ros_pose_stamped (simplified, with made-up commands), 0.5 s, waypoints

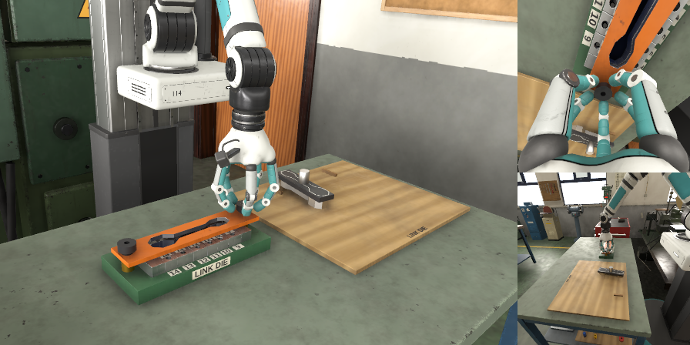R 547 -148 77, 0 0 -100, -87 49 0, 36, tips 0 -26 146, 25 -8 146, 16 21 146, -16 21 146, -24 -8 147. Base. Camera 1150 -684 457, -68 64 -36, 67 74 6
pose: {position: {x: 0.5468, y: -0.1475, z: 0.0770}, orientation: {x: 0.505, y: -0.863, z: 0.002, w: 0.000}}
gripper: {position: 0.0365}
thumb: {thumb_x: 0.0000, thumb_y: -0.0257, thumb_z: 0.1464}
index: {index_x: 0.0253, index_y: -0.0081, index_z: 0.1464}
middle: {middle_x: 0.0158, middle_y: 0.0215, middle_z: 0.1463}
ring: {ring_x: -0.0155, ring_y: 0.0213, ring_z: 0.1464}
little: {little_x: -0.0244, little_y: -0.0081, little_z: 0.1467}
base: {forward: 0.0000, left: 0.0000, turn_left: 0.000}

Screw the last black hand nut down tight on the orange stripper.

pose: {position: {x: 0.5469, y: -0.1478, z: 0.0770}, orientation: {x: 0.179, y: -0.984, z: 0.001, w: 0.001}}
gripper: {position: 0.0224}
thumb: {thumb_x: 0.0000, thumb_y: -0.0185, thumb_z: 0.1445}
index: {index_x: 0.0164, index_y: -0.0052, index_z: 0.1439}
middle: {middle_x: 0.0103, middle_y: 0.0141, middle_z: 0.1439}
ring: {ring_x: -0.0102, ring_y: 0.0139, ring_z: 0.1441}
little: {little_x: -0.0144, little_y: -0.0050, little_z: 0.1435}
base: {forward: 0.0001, left: -0.0001, turn_left: 0.000}
